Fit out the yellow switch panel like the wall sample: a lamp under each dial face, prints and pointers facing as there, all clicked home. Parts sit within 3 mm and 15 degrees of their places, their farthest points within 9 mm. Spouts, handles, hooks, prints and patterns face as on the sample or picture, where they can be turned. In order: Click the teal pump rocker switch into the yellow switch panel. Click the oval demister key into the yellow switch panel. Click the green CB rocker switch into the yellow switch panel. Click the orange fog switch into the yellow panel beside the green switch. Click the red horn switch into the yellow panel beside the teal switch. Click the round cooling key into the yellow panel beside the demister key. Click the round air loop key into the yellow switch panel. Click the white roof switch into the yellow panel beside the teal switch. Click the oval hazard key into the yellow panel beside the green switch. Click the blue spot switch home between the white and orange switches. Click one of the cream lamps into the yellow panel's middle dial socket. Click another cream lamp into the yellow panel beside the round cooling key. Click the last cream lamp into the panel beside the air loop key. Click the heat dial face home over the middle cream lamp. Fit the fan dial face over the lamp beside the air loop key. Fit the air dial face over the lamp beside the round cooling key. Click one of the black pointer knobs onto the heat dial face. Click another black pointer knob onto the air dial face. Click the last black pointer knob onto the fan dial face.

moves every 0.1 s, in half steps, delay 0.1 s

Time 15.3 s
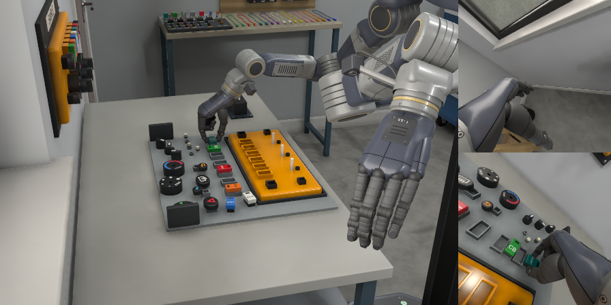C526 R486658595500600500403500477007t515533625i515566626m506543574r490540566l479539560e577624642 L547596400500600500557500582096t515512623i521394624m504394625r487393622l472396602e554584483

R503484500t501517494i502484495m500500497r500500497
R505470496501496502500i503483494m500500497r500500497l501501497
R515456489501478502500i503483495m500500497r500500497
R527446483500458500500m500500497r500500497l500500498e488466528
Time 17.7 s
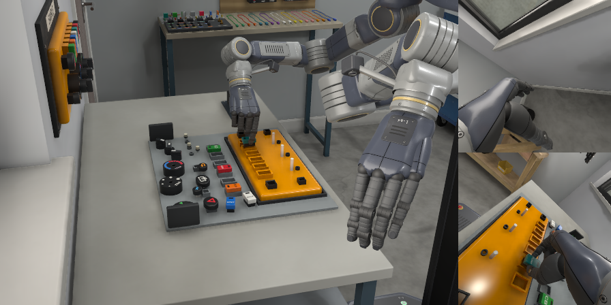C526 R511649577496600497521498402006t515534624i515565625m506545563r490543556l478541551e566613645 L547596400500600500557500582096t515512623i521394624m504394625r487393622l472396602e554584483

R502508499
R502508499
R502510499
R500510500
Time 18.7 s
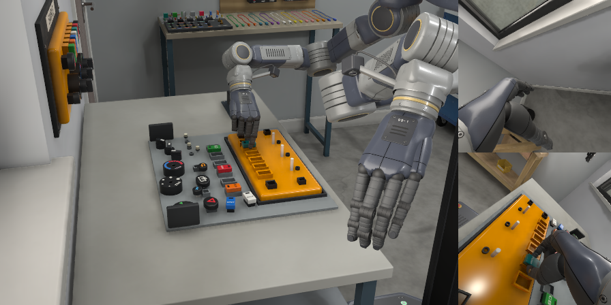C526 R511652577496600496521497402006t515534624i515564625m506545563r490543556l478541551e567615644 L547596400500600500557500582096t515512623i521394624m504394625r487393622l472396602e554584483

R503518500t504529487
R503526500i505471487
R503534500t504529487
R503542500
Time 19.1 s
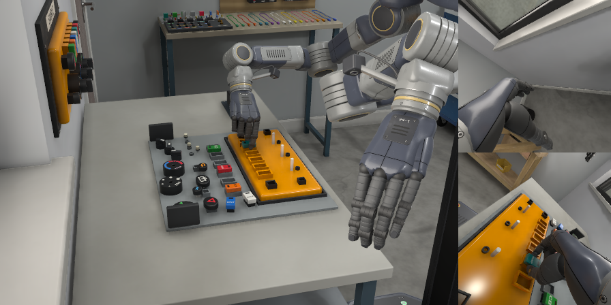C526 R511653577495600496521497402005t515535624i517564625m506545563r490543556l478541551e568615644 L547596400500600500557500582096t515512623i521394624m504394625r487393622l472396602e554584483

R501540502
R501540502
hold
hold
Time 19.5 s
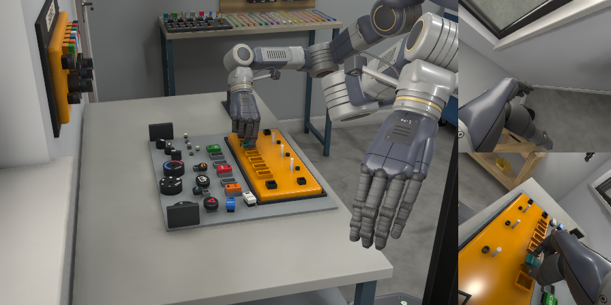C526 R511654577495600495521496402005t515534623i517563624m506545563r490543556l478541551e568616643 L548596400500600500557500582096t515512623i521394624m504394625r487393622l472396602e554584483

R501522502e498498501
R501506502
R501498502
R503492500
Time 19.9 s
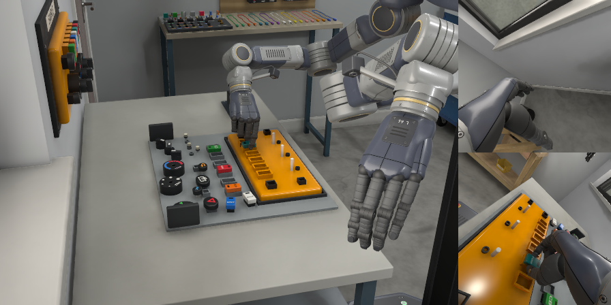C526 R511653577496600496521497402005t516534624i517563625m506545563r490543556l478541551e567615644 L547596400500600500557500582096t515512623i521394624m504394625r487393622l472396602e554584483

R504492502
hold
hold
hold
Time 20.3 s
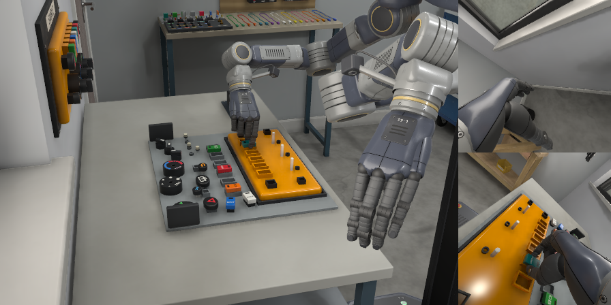C526 R511652577496600497521497402005t516534624i517564625m506545563r490543556l478541551e567614644 L547596400500600500557500582096t515512623i521394624m504394625r487393622l472396602e554584483

R502500499t502523491i502478492
R502504499t500508498i500492498
Rt500499500i501501500
Rt501498500i501502500
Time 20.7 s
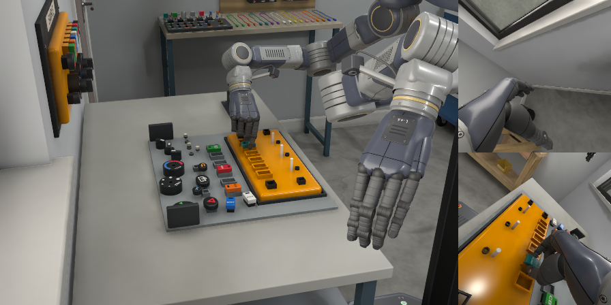C526 R511653577496600496521497402007t515533624i515564625m506545563r490543556l478541551e567615644 L547596400500600500557500582096t515512623i521394624m504394625r487393622l472396602e554584483

Rt501498500i501502500
hold
R503494500
R503486500
R503478500t500496500i499500500m500499505r500499502l501498502
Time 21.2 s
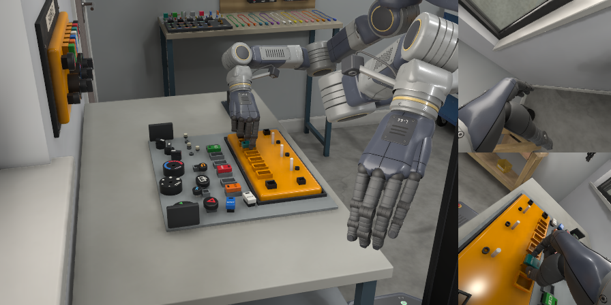C526 R511652577496600497521497402010t516531624i517567625m506545563r490543556l478541551e567614644 L547596400500600500557500582096t515512623i521394624m504394625r487393622l472396602e554584483

R503476500i499499500l501498503
Rm500500506r500498506l500499505
R502496499i499500500m500500502r500499504l500499503
Rm500500502
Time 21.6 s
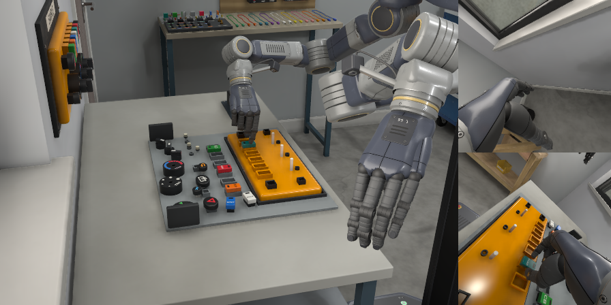C526 R511648577496600497521497402013t515527624i516566625m506544568r490542559l479539554e567613645 L547596400500600500557500582096t515512623i521394624m504394625r487393622l472396602e554584483

Rt500499500m500500502r500500502l500500502
R502498499t500495500i500505500
R497492492500506500500t500486500i500513500m500500502r500500502
R490486483499516498500t500486500i500514500m500500502r500500502l501500502
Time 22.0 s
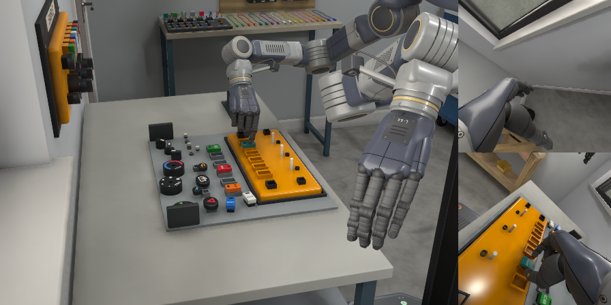C526 R511648577496600497521497402015t515526624i515568625m507544571r490541563l478539557e566613645 L547596400500600500557500582096t515512623i521394624m504394625r487393622l472396602e554584483

R476488463499534498500m500500503r500500502
R461496447500552497500e483500483
R453498433500564497500r500499501l500500501e476500478
R448498426500570497500r500499501e469500471
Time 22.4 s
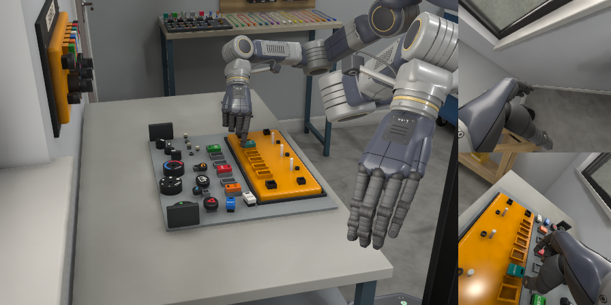C526 R505646569497600497496497400036t515512624i515582625m507544574r490541565l479539559e564613642 L547596400500600500557500582096t515512623i521394624m504394625r487393622l472396602e554584483

R447500425499570498500e463498463
R448500426499570498500
R448498426500572497500
R448500426502570499500
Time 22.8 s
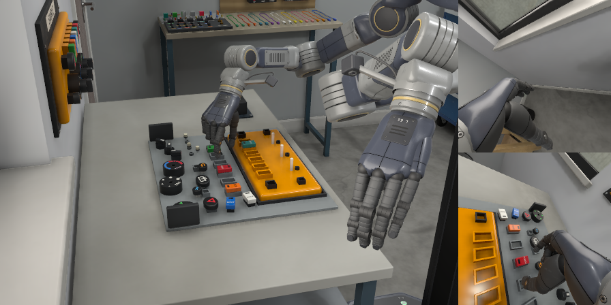C526 R493647553499600499446498416036t515511624i515582625m507544574r490540566l479539560e556612634 L547596400500600500557500582096t515512623i521394624m504394625r487393622l472396602e554584483

R450512432501566502500
R457522442501556502500
R476528463500536500500
R489528485501516502500
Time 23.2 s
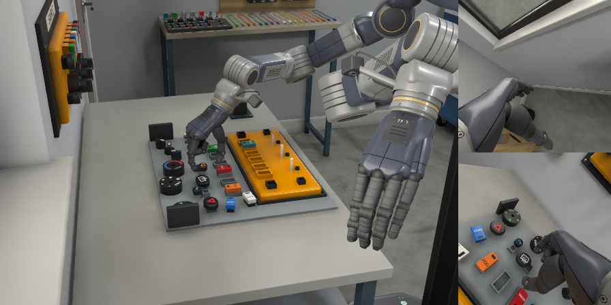C526 R482649538500600500413500451036t515511624i515582625m507544574r490540566l479539560e546612618 L547596400500600500557500582096t515512623i521394624m504394625r487393622l472396602e554584483

R499516498501506502500
R502504503
hold
hold
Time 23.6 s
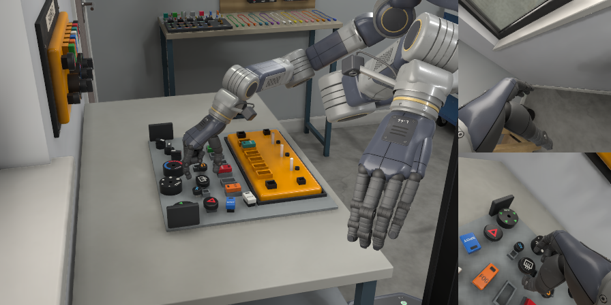C526 R481653536500600500409500458036t515511624i515582625m507544574r490540566l479539560e545613614 L547596400500600500557500582096t515512623i521394624m504394625r487393622l472396602e554584483

R503510500500498500500t500505500i500496500e498498501
R503520500500496500500i500495500e500502500
R503522500t500505500i500495500e503506498
R503520500t500504500i500495500
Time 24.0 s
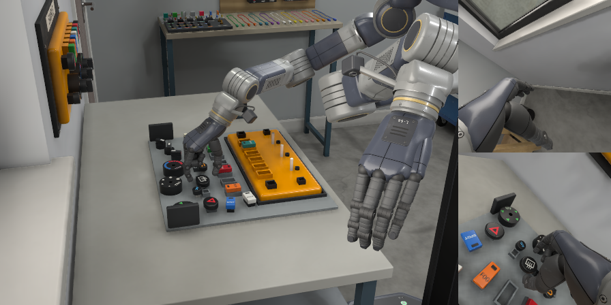C526 R481655536500600500410500457031t515515624i515579625m507544574r490540566l479539560e546613615 L547596400500600500557500582096t515512623i521394624m504394625r487393622l472396602e554584483

Rt500503500i500496500
R501502502t500503500i500495500
Rt500503500i500496500
Rt500503500i500496500
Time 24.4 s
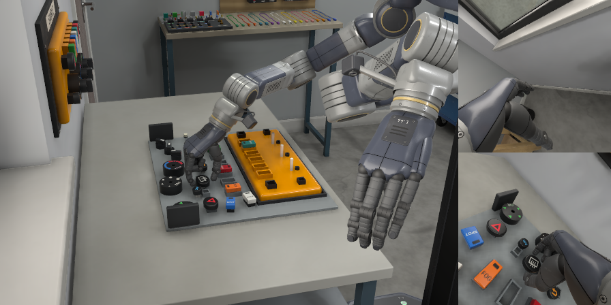C526 R481658536500600500410500457025t515519624i515573625m507544574r490540566l479539560e546614615 L547596400500600500557500582096t515512623i521394624m504394625r487393622l472396602e554584483

Rt500504500i500496500
Ri500496500
Rt500504500i500496500
R503496500t500499500i499500500
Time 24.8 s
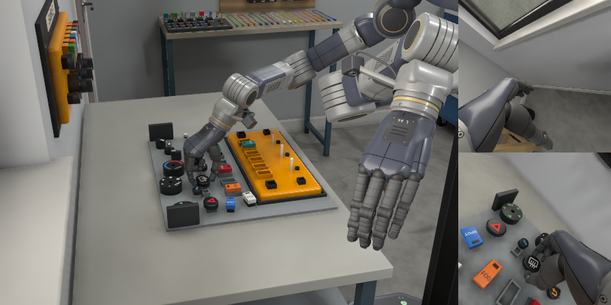C526 R481658536500600500410500457019t516523624i515569625m507544574r490540566l479539560e546614615 L547596400500600500557500582096t515512623i521394624m504394625r487393622l472396602e554584483

R503486500t500505499i501494499m500500499r500500499l500500499
R502472503t501512498i502488497m500500497r500500497l501500497
R506452515500502500500t501517496i502484495
R514442532500504500500m500500497r500500497l501501497
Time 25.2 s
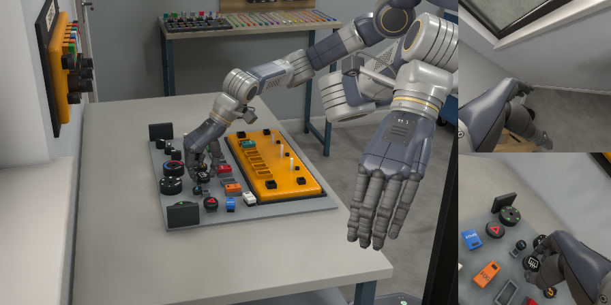C526 R481654537500600500410500457016t516524624i516567625m507544572r490540564l479539558e546613615 L547596400500600500557500582096t515512623i521394624m504394625r487393622l472396602e554584483

R526454556500506500500t501517495i502484495m500500497r500500497e513494545
R534472577500508500500t501517496m500500497r500500497l500500498e531506559
R538488589500508500500m500500497r500500497l500500498e546516563
R537498592500508500500m500500497l500500498e554520560
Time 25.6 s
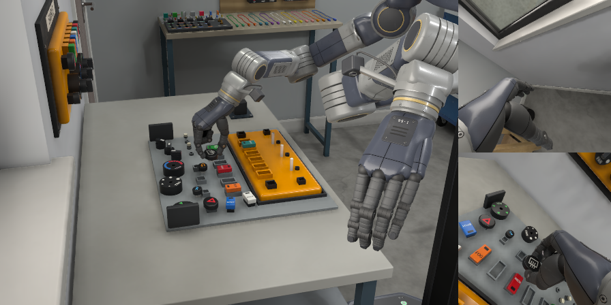C526 R487645550499600500408499462016t515524624i515566625m507544568r490540560l479540555e549613625 L547596400500600500557500582096t515512623i521394624m504394625r487393622l472396602e554584483

R537500592500510497500m500500497r500501497l500501498e557520555
R538500589500510497500e561518550
R538500589502508499500m500500497l500501498e566516546
R538500589500508500500m500501498r499501499e571516542
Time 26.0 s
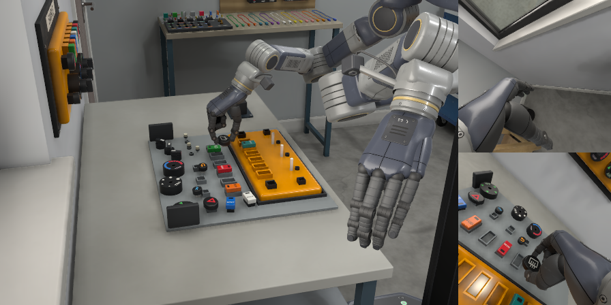C526 R495646570500600500405500468016t515524624i515566625m507544565r490541557l479541552e563617638 L547596400500600500557500582096t515512623i521394624m504394625r487393622l472396602e554584483

R538500589500510500500e573512538
R537498587502510499500
R535500581502508499500m500500499r500502499l500501499
R531504569500506500500
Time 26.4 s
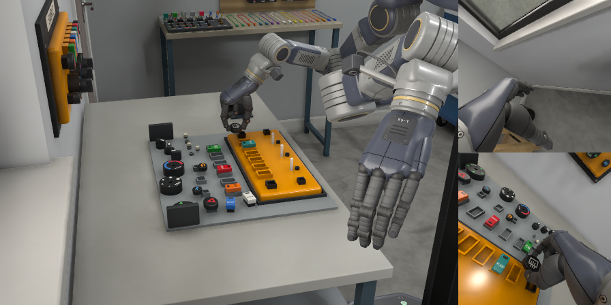C526 R503645590500600500403500475016t515524624i515566625m507545563r490542557l478541551e580621647 L547596400500600500557500582096t515512623i521394624m504394625r487393622l472396602e554584483

R521512546500504500500
R509516523
R503512508502502499500
hold
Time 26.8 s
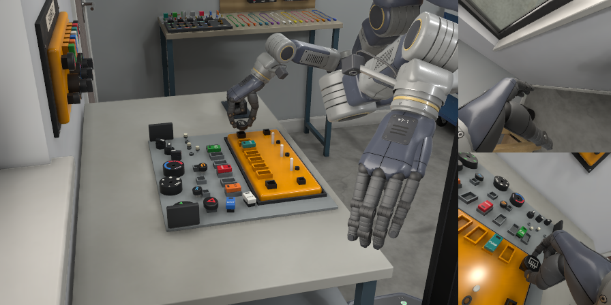C526 R506648599500600500403499478016t515524624i515566625m507545562r490543556l478542550e592623648 L547596400500600500557500582096t515512623i521394624m504394625r487393622l472396602e554584483

hold
hold
R501502502493498500500
R500504503486498501500
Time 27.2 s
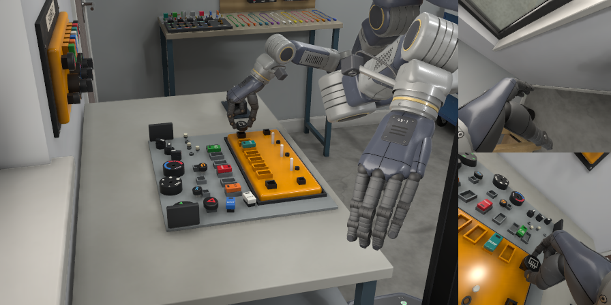C526 R506649599500600499402500478016t515524624i515566625m507545562r490543556l478542550e592623648 L547596400500600500557500582096t515512623i521394624m504394625r487393622l472396602e554584483

R498506501488498501500
R500508500
R503510500
R503508500
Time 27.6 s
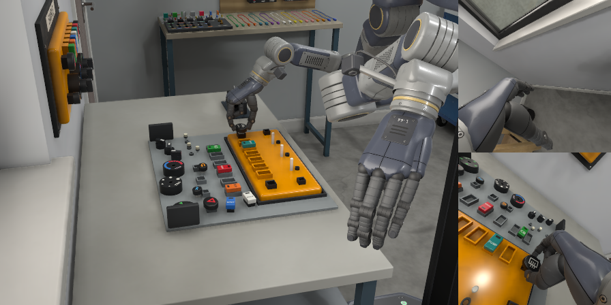C526 R506650599500600493403498477016t515524624i515566625m507545562r490543556l478542550e595625647 L547596400500600500557500582096t515512623i521394624m504394625r487393622l472396602e554584483

R503510500e501498502
R503508500
R501504502
hold
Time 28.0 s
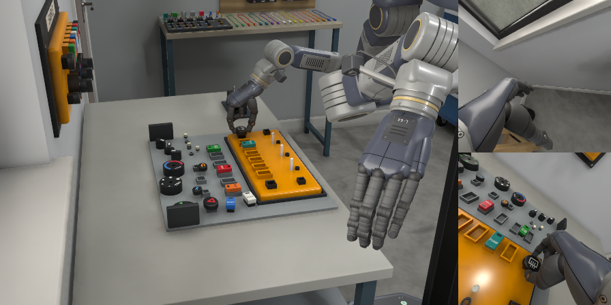C526 R506652599500600493403498477016t516524624i515566625m507545562r490543556l478542550e596625647 L547596400500600500557500582096t515512623i521394624m504394625r487393622l472396602e554584483

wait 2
R503504500t502525492i503476492m500500501l500500501
R503510500t503530489i505472489
R503514500t503531489i505471489
R501520502l501500500
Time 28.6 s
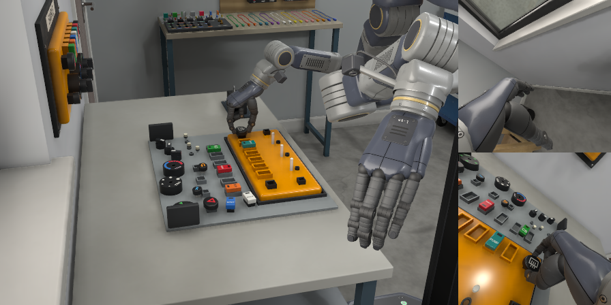C526 R506653599499600493403498477015t516525624i515566625m507545563r490543556l478542551e596626647 L547596400500600500557500582096t515512623i521394624m504394625r487393622l472396602e554584483

R500526500i505470488m500500499
R500530497
R502530499
R501528502
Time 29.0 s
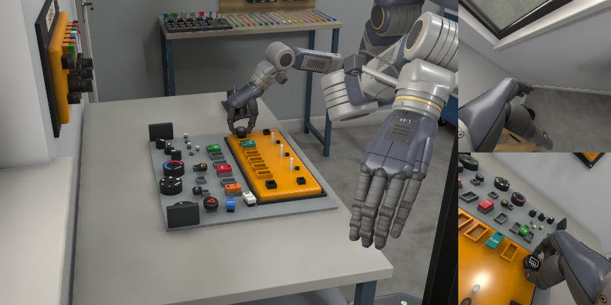C526 R506653599498600493403496477015t516525624i515566625m507545563r490543556l478542551e597626646 L548596400500600500557500582096t515512623i521394624m504394625r487393622l472396602e554584483

R501518502
R501508502
R501500502
R501494502
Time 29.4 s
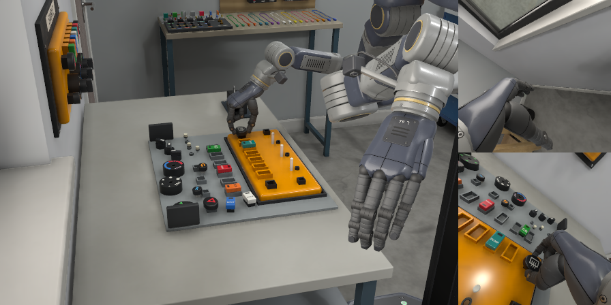C526 R506653599499600493403498477015t515525624i515566625m507545562r490543556l478542551e596626647 L547596400500600500557500582096t515512623i521394624m504394625r487393622l472396602e554584483

R503494500
hold
hold
hold
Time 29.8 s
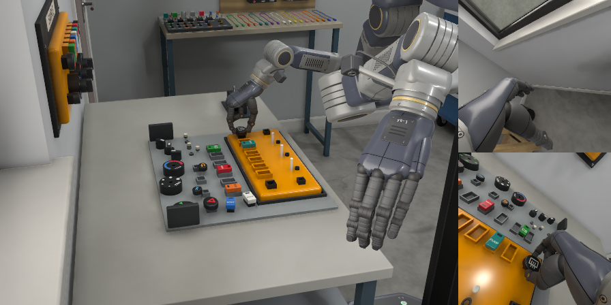C526 R506653599500600493403498477015t515525624i515566625m507545562r490543556l478542551e596626647 L547596400500600500557500582096t515512623i521394624m504394625r487393622l472396602e554584483

R501498502t502524493i504478492
R501502502t500508498i501492498
Rt500499500i500501500
Rt500498500i500502500
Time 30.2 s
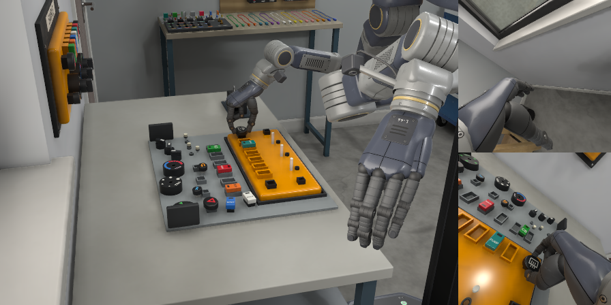C526 R506653599500600493403498477016t515524624i515566625m507545562r490543556l478542551e596626647 L547596400500600500557500582096t515512623i521394624m504394625r487393622l472396602e554584483

Rt500497500i500503500
R502498499t500496500i500503500
R502486499t500489500i500512500m500499505r500498503l501498502
R499470496t500489500i500513500m500499506r500499503l500499503
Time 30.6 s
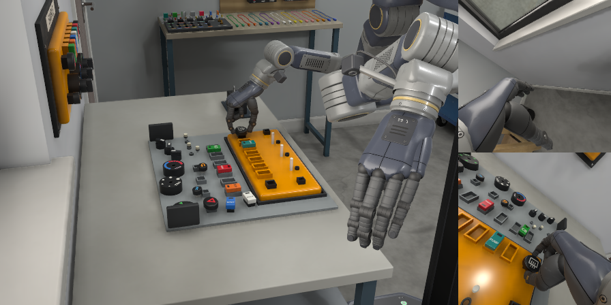C526 R506653599500600493403498477022t515521624i515570625m507545562r490543556l478542551e596626647 L547596400500600500557500582096t515512623i521394624m504394625r487393622l472396602e554584483

R483458483502502499500t500493500m500500506r500498506l500498506
R462452466504506499500m499500506r500499504l500499504e418468506
R442468448506508501500m499500506e398466493
R432492438507510500500r500500502l500500502e397472474
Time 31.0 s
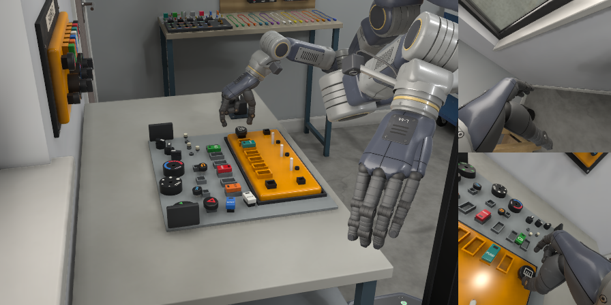C526 R501644595500600495402499479037t515511624i515583625m506544570r490541562l478540556e585621648 L547595400500600500557500582096t515512623i521394624m504394625r487393622l472396602e554584483

R441522444507510500500m500500502r500500502
R457544457506508501500r500500502
R475546476r500500502l501500501
R492534493
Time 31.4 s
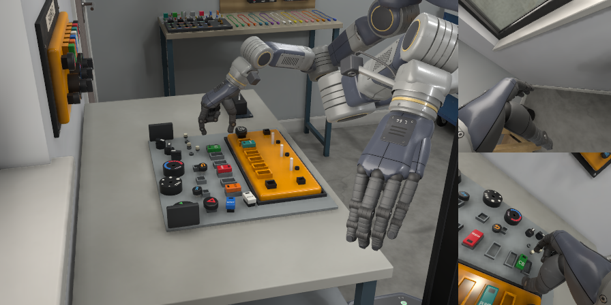C526 R488648583501600500401501486038t515511624i515583625m506543574r490541564l478540558e568618641 L547596400500600500557500582096t515512623i521394624m504394625r487393622l472396602e554584483

R502518499r500499501
Rr500499501l500500501
hold
hold
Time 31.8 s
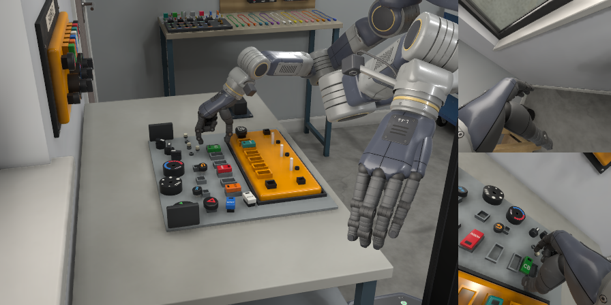C526 R487653582500600500401500486038t515511624i515583625m506543574r490540566l479539559e568620639 L547596400500600500557500582096t515512623i521394624m504394625r487393622l472396602e554584483

R503510500t499505500i500494500
R503522500
R503526500t500505500i500495500
R501522502t500504500i500495500
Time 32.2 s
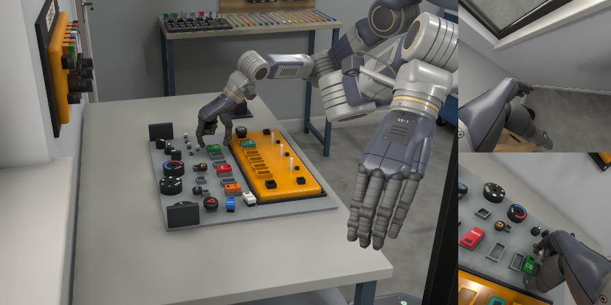C526 R487656582500600500401500486031t515515624i515578625m506543574r490540566l478539560e569621639 L547596400500600500557500582096t515512623i521394624m504394625r487393622l472396602e554584483

R501512502i500495500e498500501
Rt500503500i500495500
Rt500504500i500496500
Rt500504500i500496500
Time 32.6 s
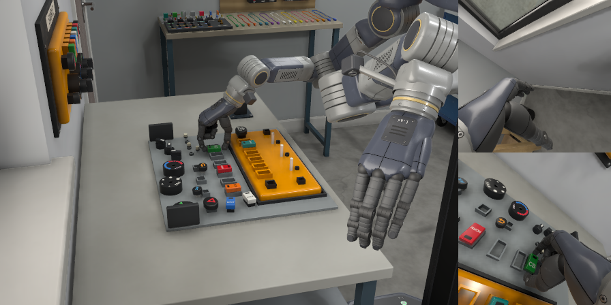C526 R487659582500600500401500486024t515519624i515573625m506543574r490540566l478539560e570622639 L547596400500600500557500582096t515512623i521394624m504394625r487393622l472396602e554584483

Rt500504500i500495500
Rt500504500
Rt500503500
R503496500t501509498i501491498m500500498r500501498l501500498
R503484500t501515497i502485496m500500497r500500497
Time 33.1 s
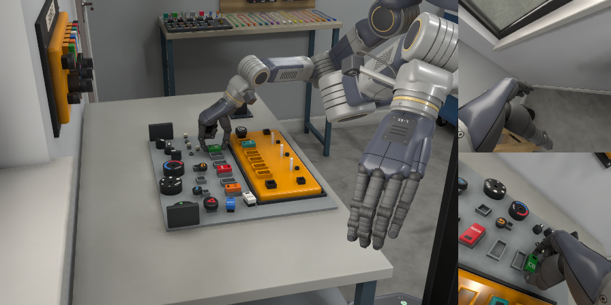C526 R487658582500600500401500486020t515522624i515570626m506543574r490540566l478539560e570622639 L547596400500600500557500582096t515512623i521394624m504394625r487393622l472396602e554584483

R505468496t501516496i502484495m500500497r500500497l501500497
R516452478t501517496i502482495m500500497r500500497
R532442459500498500500m500500497r500500497l500500498
R550454439t502518496m500500497r500500497l500500498e472488486
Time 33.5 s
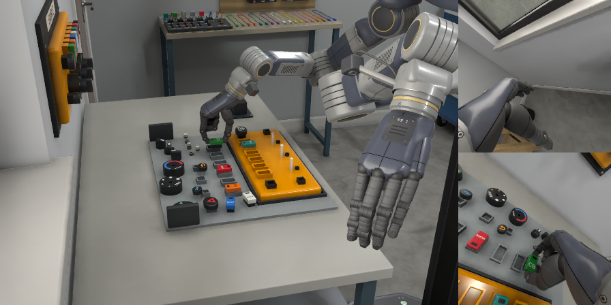C526 R489650579500600500401500486018t515523624i515568625m506543570r490540562l479540556e568620639 L547596400500600500557500582096t515512623i521394624m504394625r487393622l472396602e554584483

R558474423500496500500i503483496m500500497r500500497l500500498e472496476
R563490417502496499500e475506466
R566498417502496499500t501518496m500500497r500501497l500501498e475510459
R564498418500494500500e473508456
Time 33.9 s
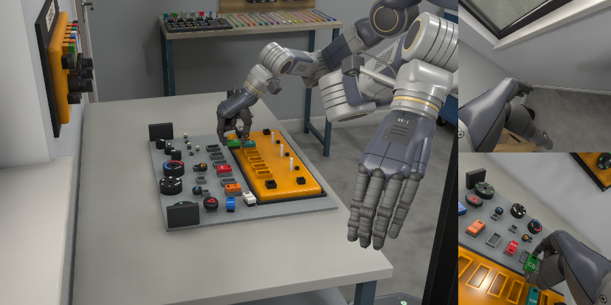C526 R502645562500600500401500483018t515523624i515568625m506543566r490540559l479540554e563620634 L547596400500600500557500582096t515512623i521394624m504394625r487393622l472396602e554584483

R564500418e472508451
R561500421500496500500i502483495m500501498r499501499l500501498e471506447
R552502429500496500500e475504449
R537512453e488506467
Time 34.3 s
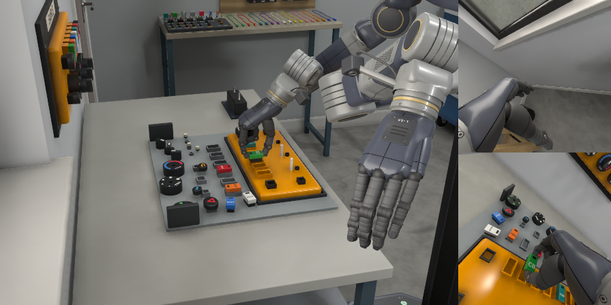C526 R515645544500600500402500480019t515523624i515569625m506544564r490541557l478541552e557622624 L547596400500600500557500582096t515512623i521394624m504394625r487393622l472396602e554584483

R521520477499498498500m500501499r500502499
R510514493
hold
hold
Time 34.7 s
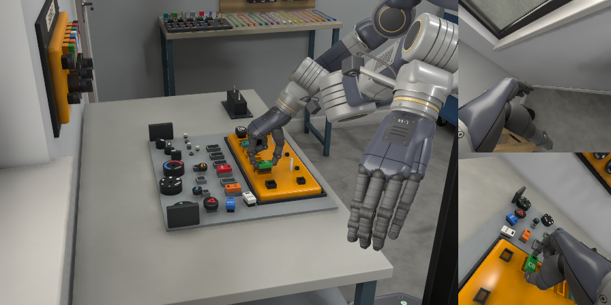C526 R519648539500600500402500479019t515523624i515568625m506545562r490543556l478542551e556623619 L547596400500600500557500582096t515512623i521394624m504394625r487393622l472396602e554584483

hold
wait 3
R500498503
hold
hold
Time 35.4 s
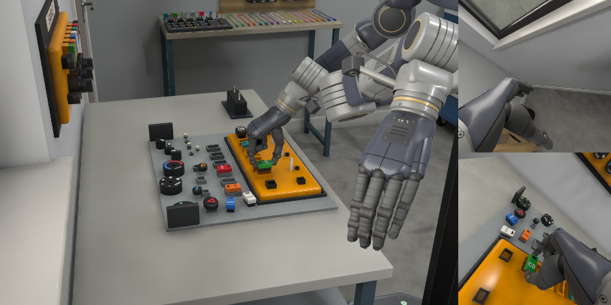C526 R519648539500600500402500478019t515523624i515568625m506545562r490543556l478542551e556623619 L547596400500600500557500582096t515512623i521394624m504394625r487393622l472396602e554584483

hold
R502502503500500503500
R502506503
R503508500
R501508502
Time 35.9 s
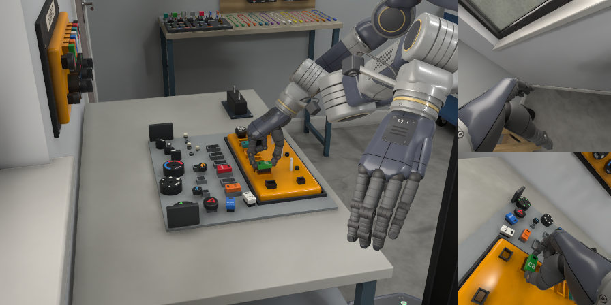C526 R519649540499600500402499478019t515523624i515568625m506545562r490543556l478542551e556623620 L547596400500600500557500582096t515512623i521394624m504394625r487393622l472396602e554584483

R501508502
R501510502
R501510502501502502500
R501508502
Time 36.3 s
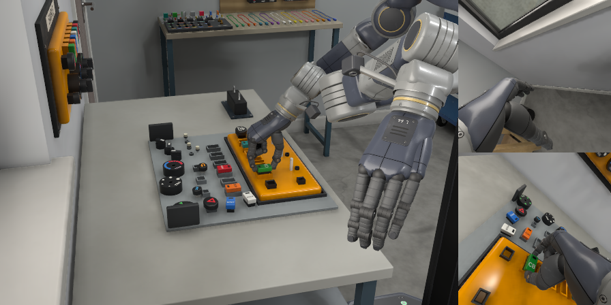C526 R519652540499600500402499479019t515523624i515568625m506545562r490543556l478542551e558624620 L547596400500600500557500582096t515512623i521394624m504394625r487393622l472396602e554584483

hold
hold
R503506500t503521495i503480494m500500501
R503510500t503530490i504472489
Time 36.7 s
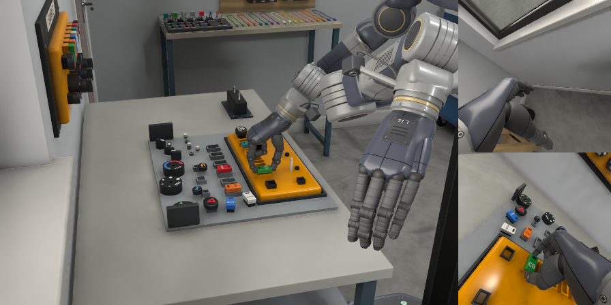C526 R519652539499600500402499479019t515523624i515568625m506545562r490543556l478542551e558625620 L547596400500600500557500582096t515512623i521394624m504394625r487393622l472396602e554584483

R502518503t504531490i505471489
R502526503t504532489i506470488
R503534500t503532489i502470488
R503542498500498497500
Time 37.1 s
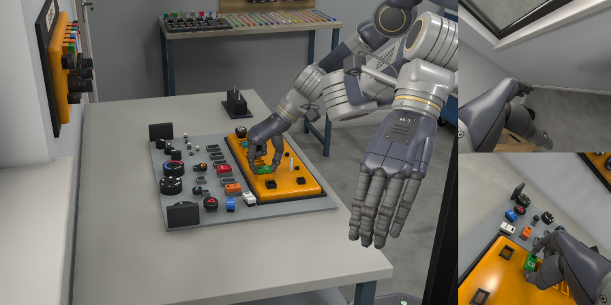C526 R519653540497600499402497479018t516524624i515568625m506545563r490543556l478542551e559625620 L548595400500600500557500582096t515512623i521394624m504394625r487393622l472396602e554584483

R501540502
hold
hold
R502522503e500500503
